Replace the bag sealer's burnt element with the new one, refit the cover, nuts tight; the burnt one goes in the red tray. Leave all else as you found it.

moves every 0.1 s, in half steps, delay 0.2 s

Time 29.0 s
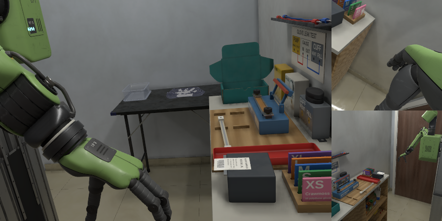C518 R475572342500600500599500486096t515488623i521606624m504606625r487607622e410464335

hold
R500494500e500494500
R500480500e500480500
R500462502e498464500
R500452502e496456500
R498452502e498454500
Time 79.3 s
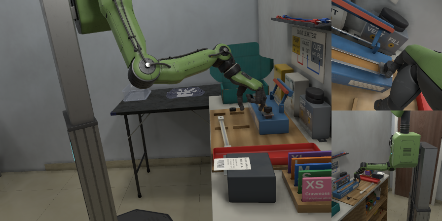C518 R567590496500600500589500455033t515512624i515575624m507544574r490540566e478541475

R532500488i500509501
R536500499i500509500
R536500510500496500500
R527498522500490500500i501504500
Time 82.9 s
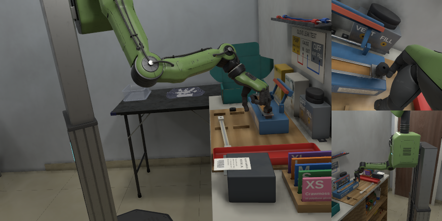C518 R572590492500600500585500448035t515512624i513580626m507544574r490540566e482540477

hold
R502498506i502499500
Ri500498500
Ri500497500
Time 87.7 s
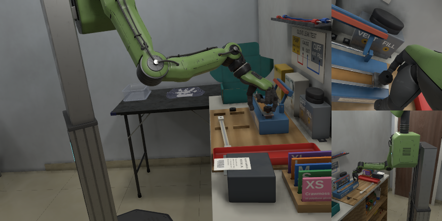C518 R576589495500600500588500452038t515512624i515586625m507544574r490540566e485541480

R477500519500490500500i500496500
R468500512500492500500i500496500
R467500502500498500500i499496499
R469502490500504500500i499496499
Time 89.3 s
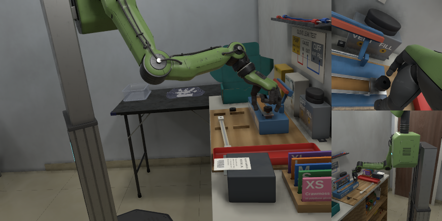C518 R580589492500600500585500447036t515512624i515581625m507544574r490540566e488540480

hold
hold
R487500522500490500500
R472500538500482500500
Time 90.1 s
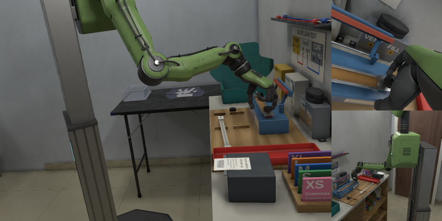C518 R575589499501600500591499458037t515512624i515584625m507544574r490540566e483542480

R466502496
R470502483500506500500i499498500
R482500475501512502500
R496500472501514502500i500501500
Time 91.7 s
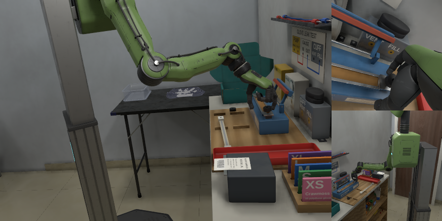C518 R575589499500600500590500457037t515512624i516584625m507544574r490540566e483542480

R532500471500514500500
R523498453500522500500i499500500
R511496460500518500500
Ri500501500
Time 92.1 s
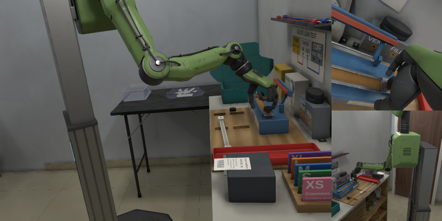C518 R579589496500600500588500453036t515512624i516581625m507544574r490540566e487540481

R499498496500502500500
hold
Rt500504500i500496500
Rt500505500i500495500
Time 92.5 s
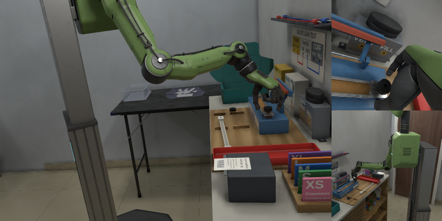C518 R580589492500600500585500448036t515512624i515582625m507544574r490540566e488540480

Ri500495500
Rt500504500i500495500
Rt500504500i500496500
Ri500496500
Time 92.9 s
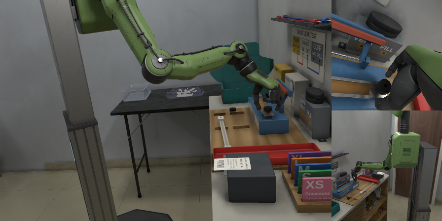C518 R580589492500600500585500448028t515517624i515576625m507544574r490540566e488540480

Rt500504500i500496500
Rt500504500i500496500
Rt500504500i500496500
Rt500504500i500496500
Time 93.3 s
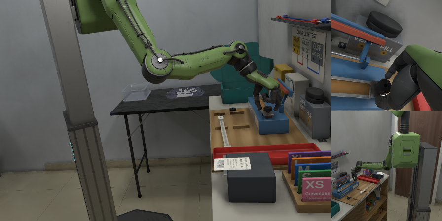C518 R580589492500600500585500448022t515521624i515571625m507544574r490540566e488540480

Rt500504500i500496500
Rt500504500i500496500
Rt500504500i500496500
Rt499500500i499500500
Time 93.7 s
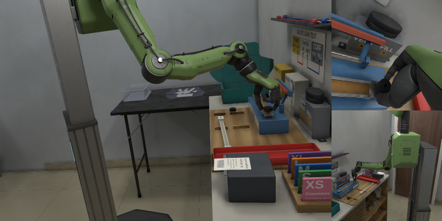C518 R580589492500600500585500448015t515525624i515567625m507544574r490540566e488540480

Rt500505499i500495499m500500499r500500499
Rt501511497i502489497m500500497r500500497
Rt502516495i503485495
R500496500m500500497r500500497
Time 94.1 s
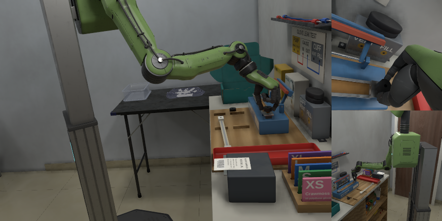C518 R580589492500600500585500448013t515527624i515565625m507544573r490540565e488540480

R500492500t502515496i502485496m500500497r500500497
R500484500499500498500m500500497
R500478500497502499500m500500497r500500497
R498470494497504499500m500500497r500501497
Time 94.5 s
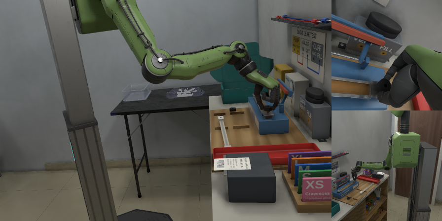C518 R580588492500600500585500448011t515528624i516565625m507544570r490540562e488539479

R497470482496506500500
R497502458496510500500m500500497r500501497
R497542435497514499500
R496566420499516498500
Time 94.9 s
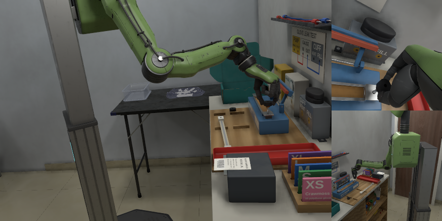C518 R580583488501600497583497444011t515528624i516564625m507544566r490541558e489538477

R495568419499516498500m500501498r500501499
R496564431500514500500
R497558448502510499500
R498550473503506501500
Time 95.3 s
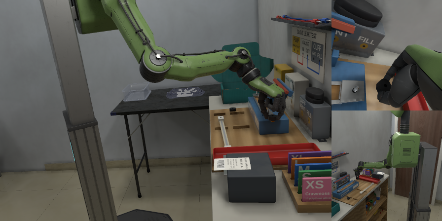C518 R579596474501600497577497436012t515528624i516564625m507545563r490542556e487537473

R498544490504502500500
R499532498
R499520498503500501500
R500508500
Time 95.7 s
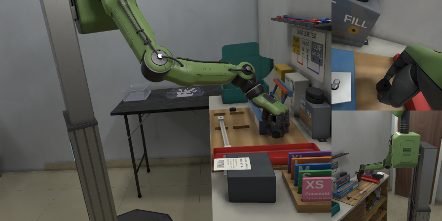C518 R579606469501600499575499434012t515528624i516564625m507545563r490542556e489537476

hold
hold
Rt502511497i501489496
R500498500t500504499i500496499
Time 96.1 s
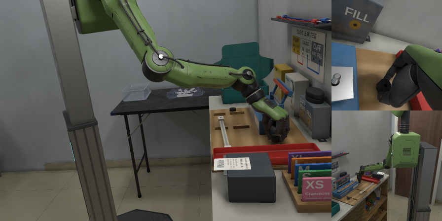C518 R579608469500600500575500434012t515528624i516564625m507545563r490542556e489537476

Rt500499500i500501500
R500494500t500498500i501502500
R500486500497500499500t500497500i501503500
R499474503t500496500i500504500
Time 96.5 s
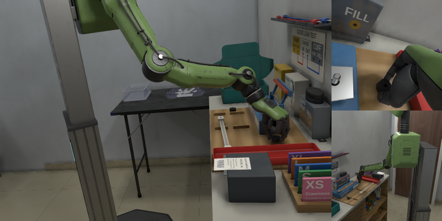C518 R579607469500600500575500433015t515526624i516566625m507545563r490542556e489537476

R490468508497500499500t500491500i499510500m500499505r500499504
R480466516m500499506r500499505
R472472521m499500506r500499505
R472480523m499500506r500499506
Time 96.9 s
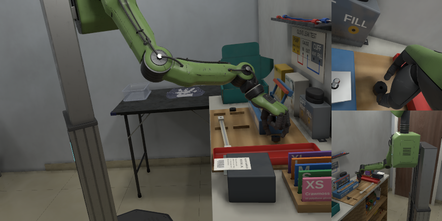C518 R577601471501600498575498434026t515518624i516575625m507544567r490542559e486537473

R482490515m500500505r500499505
hold
Rm500500502
R501502502r500500501
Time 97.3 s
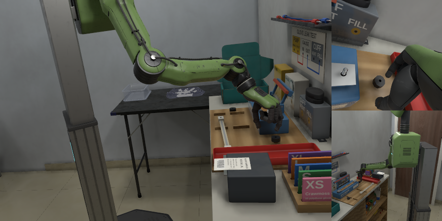C518 R573598473501600498575498434029t515516624i515577625m506544573r490540565e483537471

hold
hold
Rt500499501i500502501m500500501
Rt500493502i501509502m499501512
Rt500484501i504518501m499510532
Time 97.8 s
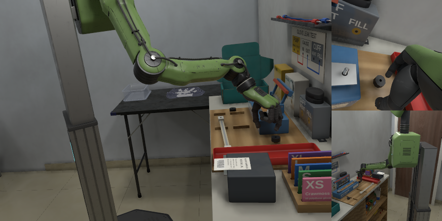C518 R573599474501600498575498434030t515516624i515578626m506544574r490540566e483537471

Rt500477499i504521499m499539547
Rt500479498i506517498m501559537
Ri505511497m501546517
Rm501528502
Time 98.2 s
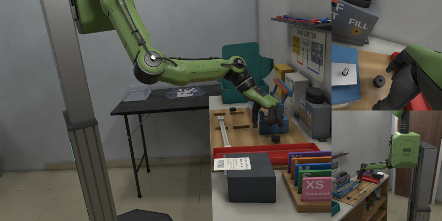C518 R573599474501600498575498434071t515496625i519599626m505566618r490540566e483537471

hold
hold
R497482516500496500500t500508501i501494500m500489500
R493464533497492499500t500511501i501490500
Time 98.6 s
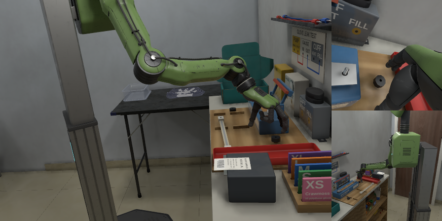C518 R573599474501600498575498434096t515488623i523602626m506606625r490540566e483537471

R491446550497484499500t500515501m500489500
R490442564497478499500t500512500i500491499m500489500
R497444582497470499500t500512500i500489500m500488500
R502456596500464500500t500513500i500489500m500488500
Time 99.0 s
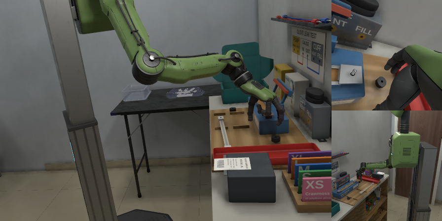C518 R572591481502600497580497440076t515501624i524592626m506593626r490540566e481537470

R511474603501462502500t500507500m500492500
R517490603501462504500t501515499i499494500m500494499r500500499
R525502600503464503500t500501500i500497500m500497500r501500500
R528508592503468501500t500502500i500496500m500497500r501500500
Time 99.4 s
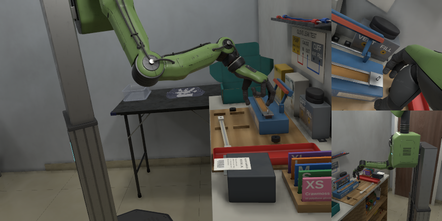C518 R573583499502600497592497461051t515514624i524580626m506580626r490540566e482542480

R529510577503476501500t501517496i499489498m500489497r500500499
R528512562503482501500t500501500i500498500m500498500r499500500
R525512548503488501500
R520510535503492501500r500500501
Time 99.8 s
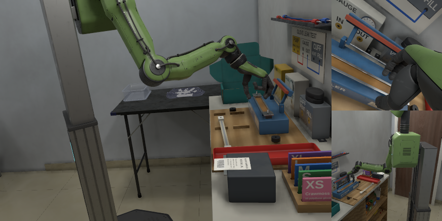C518 R578584517501600499598499481030t516526623i523571625m506571624r490540565e487545493

R511504519502496499500
hold
Rt500499500
R497500499500500500500
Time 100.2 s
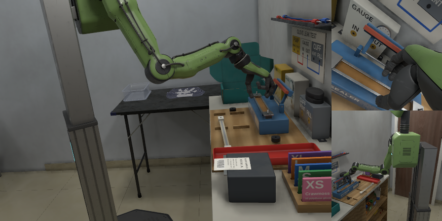C518 R582586523500600500599500486041t515519624i524575626m506575625r490540566e489545497

hold
hold
R510520498
R516538496502500499500
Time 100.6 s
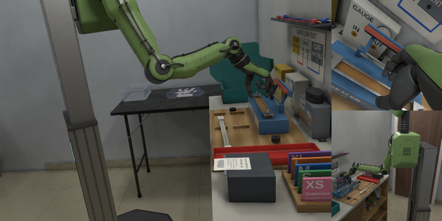C518 R581586523500600500599500486042t515518624i524575626m506575625r490540566e489545497

R514544497
R506536500
R500522500
R498508501500500500500
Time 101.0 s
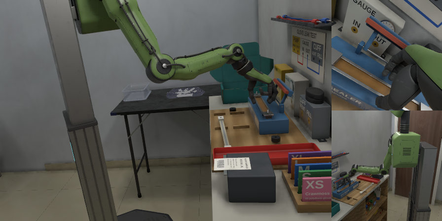C518 R584594522500600502599500487042t515518624i524575626m506575625r490540566e490545499

hold
hold
Rt500504500i500495500m500496500
Rt500505500m500495500
Rt500505500i500494500m500495500
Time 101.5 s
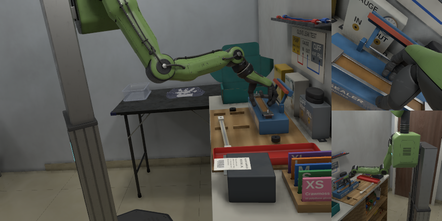C518 R584595522500600502599500487040t515519624i524574626m506574625r490540566e490545499

Rt500504500i500494500m500495500
Rt500504500i500497500m500495500
Rt500502499m500499499
Rt500507499i499496499m500497499r500500498
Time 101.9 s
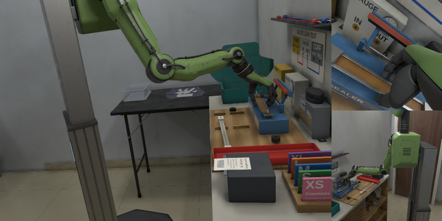C518 R584595522500600502599500487031t515523625i524569626m506569626r490540566e490545499

Rt501512497i499494498m500495498r500500497
Rt501513497i499493498m500494498
R500494500t501513497i499492498m500493498r500500497
R500488500r500500497
R500482500
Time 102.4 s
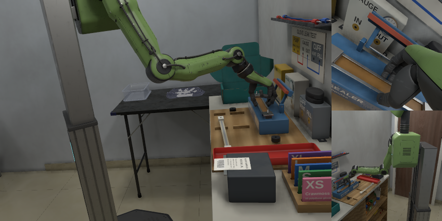C518 R584594522500600502599500487029t515524624i524569625m506569625r490540562e490545499

R498482501r500500497
R500482500498498501500
R500484500
R500480500498500501500r500501498
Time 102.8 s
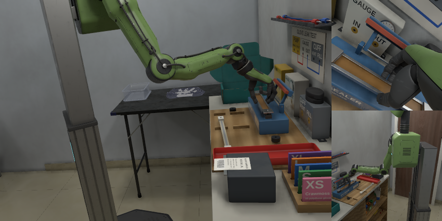C518 R584591522500600501599500487029t515524624i524568626m506569625r490540559e490545498

R498480501
R500486500
Rr500501498
hold
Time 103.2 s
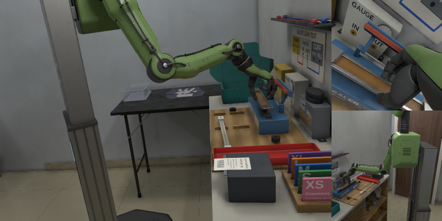C518 R584588522500600500599500487029t515524624i524568625m506568625r490541557e491544498

hold
R480496499500498500500
R459494494497496499500
R436500488496494500500
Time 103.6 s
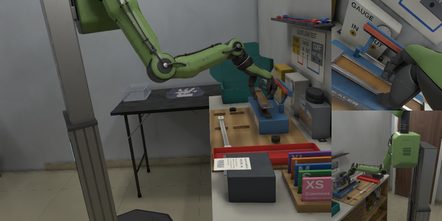C518 R583587522500600500599500487029t515524624i524568625m506568625r490542556e490545497

R423510484496492500500
R415530478494490502500
R421546472494488502500
R439556469494490502500
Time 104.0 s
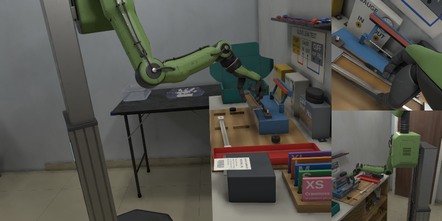C518 R568590519500600496600499492029t515524624i524568625m506568625r490542556e477547490

R462556472496492501500
R480552482498494501500
R493546494499496503500
R500532500
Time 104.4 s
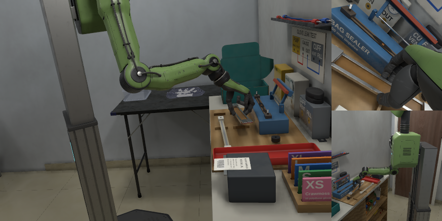C518 R559601513500600493600500498029t515524624i524568625m506568625r490542556e468547484

R501520504
R500510500
hold
hold
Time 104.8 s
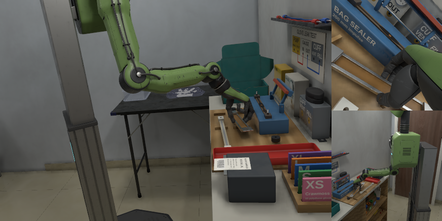C518 R559606513499600493600501499029t515524624i524568625m506568625r490542556e468548486

R500500500500500500500
Rt501510498i500494499m500495498r500501500
Rt500503500i500498500m500498500
R500498500t500499500i500501500m500501500r500499500
R500496500t500498500i500502500m500502500r500499500
R500494500t500497500i500504500m500504500
